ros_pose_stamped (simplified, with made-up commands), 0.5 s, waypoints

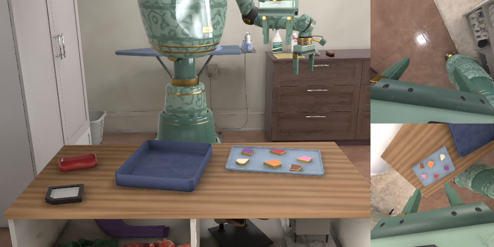R 590 -131 1049, 0 1 -100, -95 -30 0, 59. L 284 491 827, 1 0 -100, 0 -100 0, 110. Camera 1398 -1224 1216, -72 63 -30, 67 75 -3
right_pose: {position: {x: 0.5898, y: -0.1306, z: 1.0491}, orientation: {x: -0.807, y: 0.591, z: 0.004, w: 0.001}}
right_gripper: {position: 0.0586}
left_pose: {position: {x: 0.2843, y: 0.4912, z: 0.8265}, orientation: {x: -1.000, y: -0.001, z: -0.005, w: 0.001}}
left_gripper: {position: 0.1100}

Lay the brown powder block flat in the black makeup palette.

right_pose: {position: {x: 0.5908, y: -0.1310, z: 0.9297}, orientation: {x: -0.806, y: 0.591, z: 0.006, w: -0.001}}
left_pose: {position: {x: 0.2841, y: 0.4913, z: 0.7079}, orientation: {x: -1.000, y: -0.001, z: -0.002, w: 0.003}}
